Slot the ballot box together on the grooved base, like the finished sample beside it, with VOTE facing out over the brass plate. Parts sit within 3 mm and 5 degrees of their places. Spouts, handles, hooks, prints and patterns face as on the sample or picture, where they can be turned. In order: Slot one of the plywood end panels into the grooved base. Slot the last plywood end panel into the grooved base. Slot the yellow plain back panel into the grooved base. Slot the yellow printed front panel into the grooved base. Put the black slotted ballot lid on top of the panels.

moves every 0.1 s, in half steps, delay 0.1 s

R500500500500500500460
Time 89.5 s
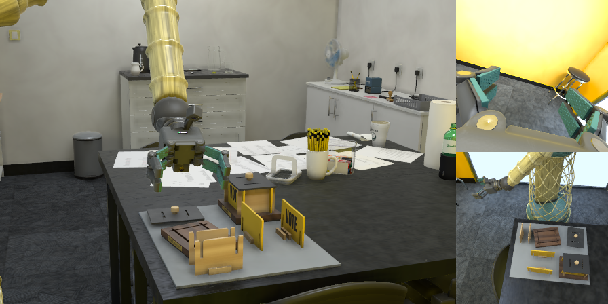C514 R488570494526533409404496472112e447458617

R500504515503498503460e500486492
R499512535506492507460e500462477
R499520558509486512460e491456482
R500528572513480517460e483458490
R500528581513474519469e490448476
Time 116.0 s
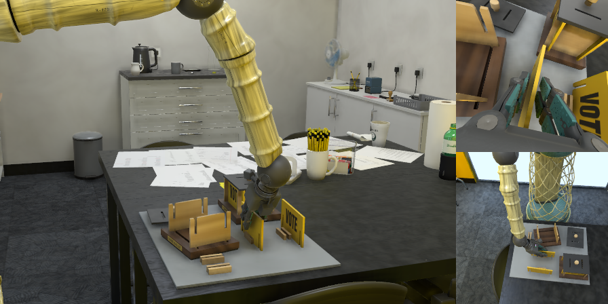C514 R522637627480578560594499533024e486487562

hold
hold
R498500501
hold
hold
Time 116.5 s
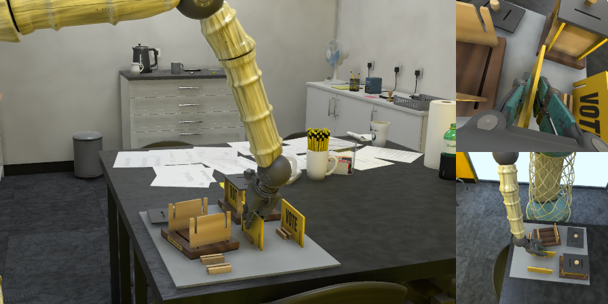C514 R522637627480578560594499533006e486487562

hold
hold
hold
hold
R500480500
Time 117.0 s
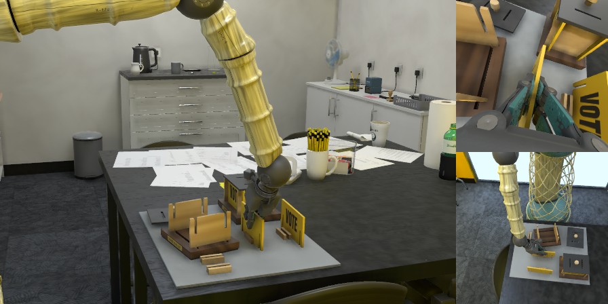C514 R522637627480578560595499533005e486487562

R498456501e497462488
R496434501500498500500
R492420500500494500500
R485410500500490500500
R477408500500486500500
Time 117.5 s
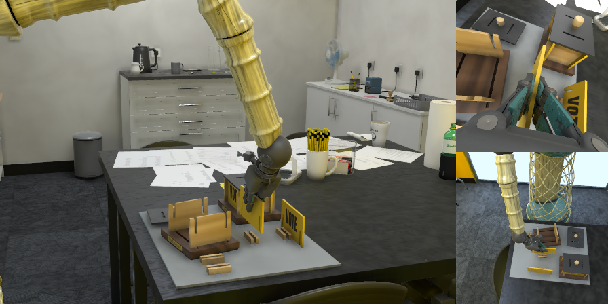C514 R520620626478578559593499536005e483471560

R462416497498486501500
R444428498499486502500
R427454496501486502500
R418480497500486500500e489464488
R422498496500488500500
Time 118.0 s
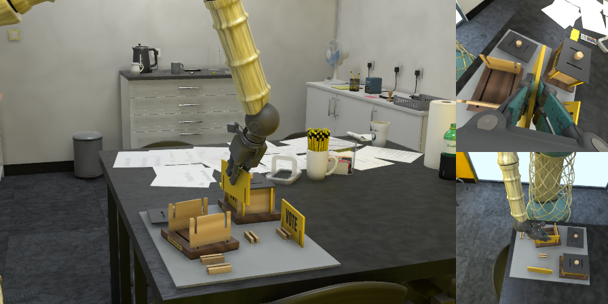C514 R504604626471578556588498547005e478454559

R437506496501492502500
R454514498501494502500
R471516499
R485510500
hold
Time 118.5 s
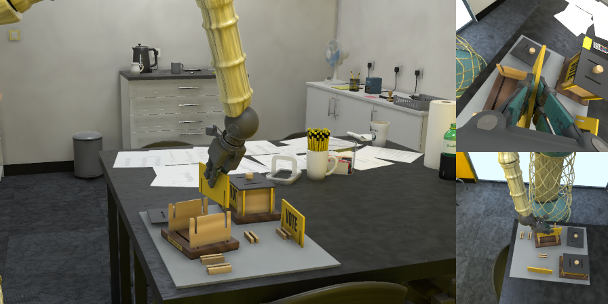C514 R493607625469578555586499551005e478454557

hold
hold
hold
hold
hold
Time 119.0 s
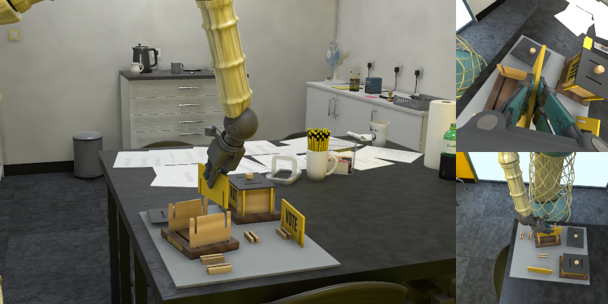C514 R493607625468578555586499551005e478454557

hold
R498512501
R499526502
R499530502
R500528500
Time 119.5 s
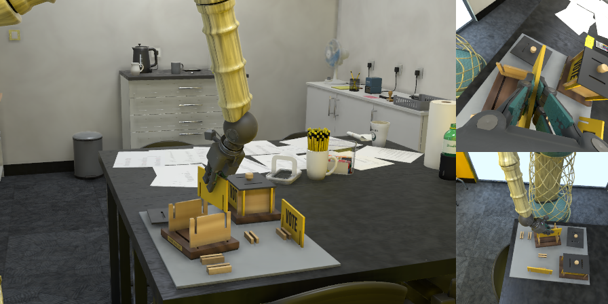C514 R493612625468578555586499551005e479458558

R500530500
R498534501
R500538500
R502532501
R504524501
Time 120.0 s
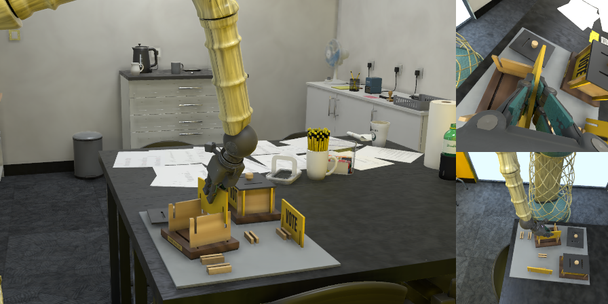C514 R494620626468578555586499551005e482465559

R502518501
R502518501
R500520500
R500516500500498500500
hold
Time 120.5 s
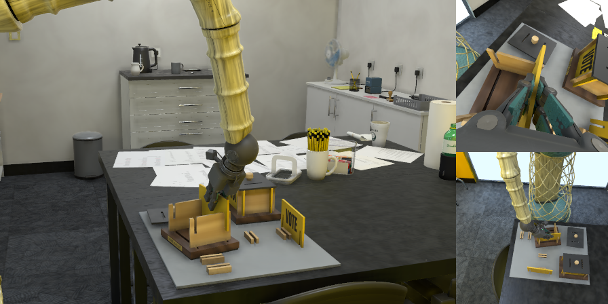C514 R494624626468577555586499551005e483470559

hold
hold
hold
hold
R498500501500500500500
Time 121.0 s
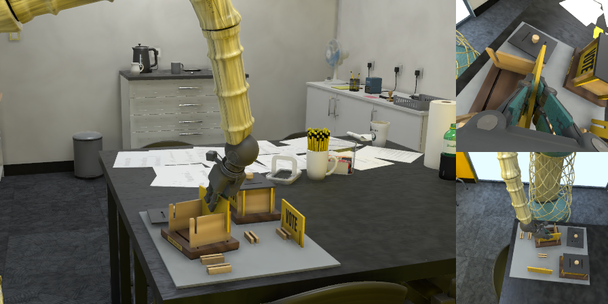C514 R494624626468578554586499552005e483469560

hold
hold
R496518501498500499500
R496536501495500497500
R498540501
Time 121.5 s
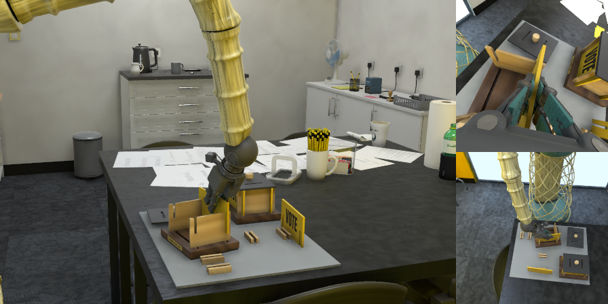C514 R494627627469579554586498552005e483472561

R499534498
R498520501
R497510503
R498514501500500500500
R499520498502500501500
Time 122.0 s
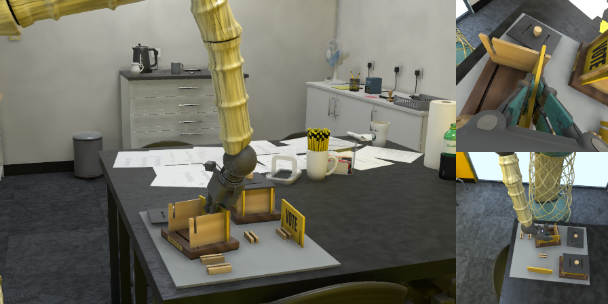C514 R494633626470579553586498551005e484476562

R499516496e509522485
hold
R498508499498500501500
hold
hold
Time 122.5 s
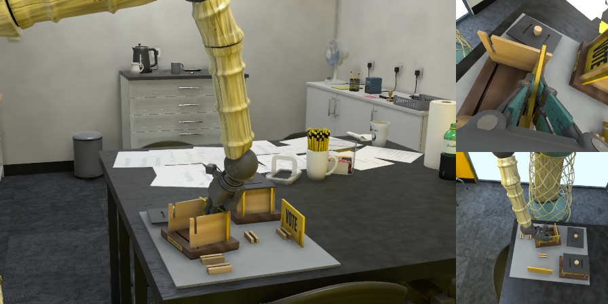C514 R494633626468578555586499551005e485478559

R500500500500500500500
hold
hold
hold
R500500500500500500518
